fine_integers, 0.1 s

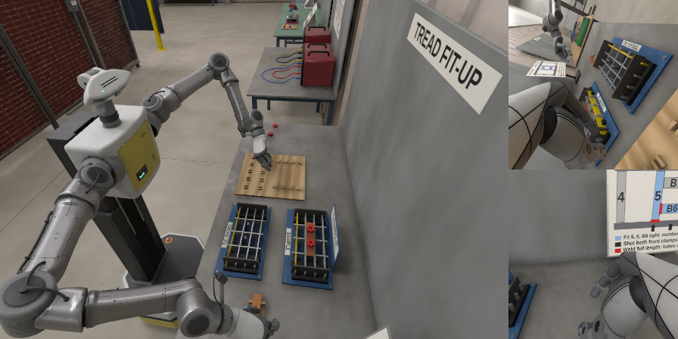R 690 -466 157, 23 52 -82, 92 -40 1, 24, tips 14 23 134, 17 79 135, 7 47 80, -11 43 72. L 619 182 151, 53 -11 -84, 3 99 -11, 6, tips 16 -35 135, 17 -66 135, 6 -47 80, -11 -44 71. Base. Camera 730 -753 959, -14 74 -66, 99 17 -3
69039,-46644,15724,-22782,-15054,-7176,2381,1399,2276,13423,1658,7867,13498,691,4688,8009,-1082,4334,7163,61892,18241,15133,-9,25804,-1497,568,1591,-3475,13460,1700,-6602,13530,632,-4724,8010,-1072,-4367,7120,0,0,0

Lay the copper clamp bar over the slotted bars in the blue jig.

67525,-45485,14357,-21678,-16767,-6325,2400,1372,2269,13421,1646,7881,13499,690,4680,8009,-1081,4333,7170,61897,18254,15122,-8,25806,-1494,546,1617,-3480,13464,1686,-6524,13534,619,-4737,8016,-1070,-4386,7088,2,7,0
